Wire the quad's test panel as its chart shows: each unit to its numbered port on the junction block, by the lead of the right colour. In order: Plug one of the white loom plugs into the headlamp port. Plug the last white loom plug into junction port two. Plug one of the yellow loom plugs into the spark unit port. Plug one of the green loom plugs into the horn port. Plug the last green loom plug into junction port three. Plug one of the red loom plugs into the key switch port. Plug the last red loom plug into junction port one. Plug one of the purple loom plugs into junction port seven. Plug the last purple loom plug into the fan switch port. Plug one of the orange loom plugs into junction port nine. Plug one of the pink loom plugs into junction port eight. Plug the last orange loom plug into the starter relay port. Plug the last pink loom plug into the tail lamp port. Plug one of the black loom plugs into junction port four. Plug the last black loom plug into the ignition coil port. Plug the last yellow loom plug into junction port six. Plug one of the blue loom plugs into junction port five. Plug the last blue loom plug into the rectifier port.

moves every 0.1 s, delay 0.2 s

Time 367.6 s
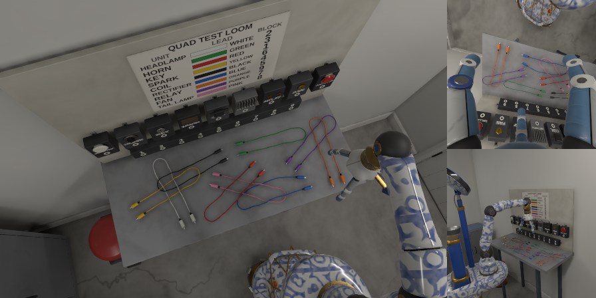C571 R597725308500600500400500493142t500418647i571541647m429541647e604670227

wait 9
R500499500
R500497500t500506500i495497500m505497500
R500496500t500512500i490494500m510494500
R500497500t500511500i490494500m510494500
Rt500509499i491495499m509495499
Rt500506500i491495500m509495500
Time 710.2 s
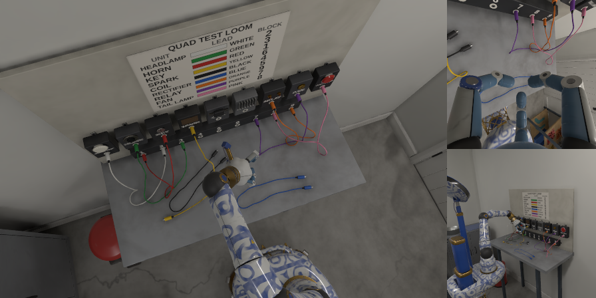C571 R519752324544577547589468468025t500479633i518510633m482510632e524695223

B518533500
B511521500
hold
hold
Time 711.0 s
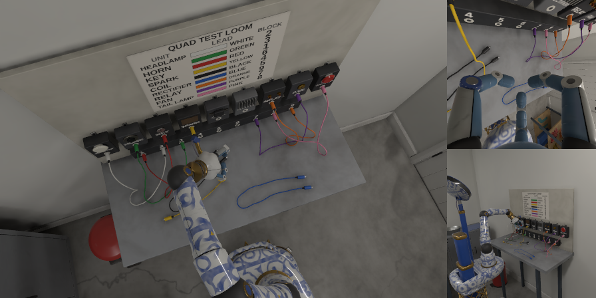C571 R500752328544577547589468468025t500479633i518510633m482510632e508695226

hold
hold
hold
R501500500499499499500
R502502501498496497500
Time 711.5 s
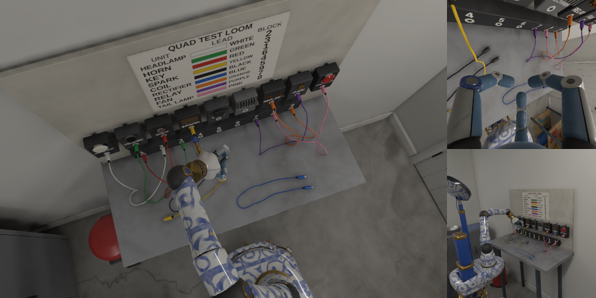C571 R500752328544577547589468468025t500479633i518510633m482510632e508695226

R503503503496493495500
R504505503493490494500
R506506504491487492500
R507507505490484489500
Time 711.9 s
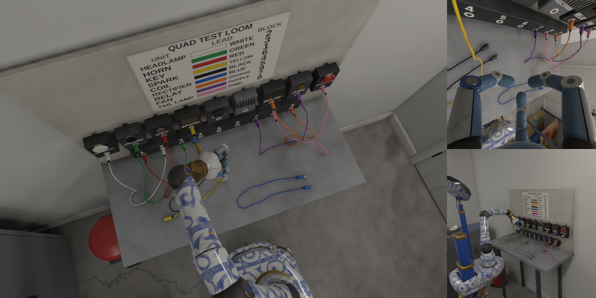C571 R501753329545577546589460480025t500479633i518510633m482510632e508695227

R508508506488480487500
R508510506485478486500
R510510507483475485500
R511511507482473483500
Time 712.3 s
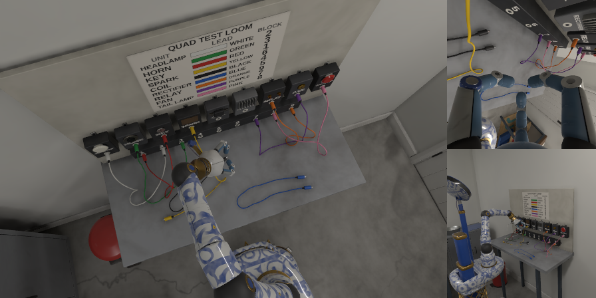C571 R505757331547576545581443514025t500479633i518510633m482510632e509695231

R512511507481471482500
R511512507479468481500
R511512507478466481500
R511512507477465480500
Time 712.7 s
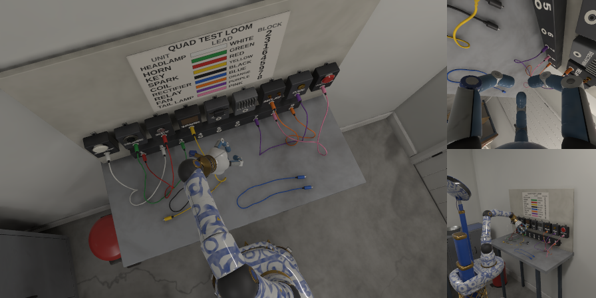C571 R509762334548576544546436561025t500479633i518510633m482510632e512695235

R511512507477463480500
R511512507476462479500e513497511
R511511507476462479500
R510510507476461479500
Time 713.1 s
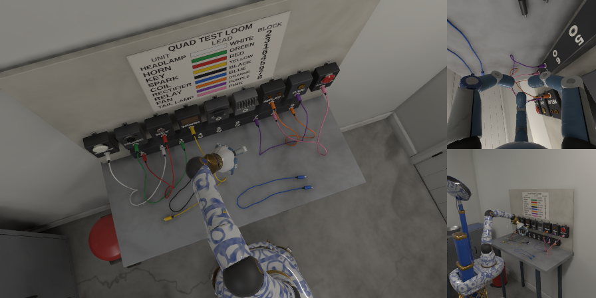C571 R514768338548576544484459590025t500479633i518510633m482510632e516694240

R509509506476461479500
R509508505477461480500e513498508
R508508505478461480500e515498508
R507507504479462480500e513498506
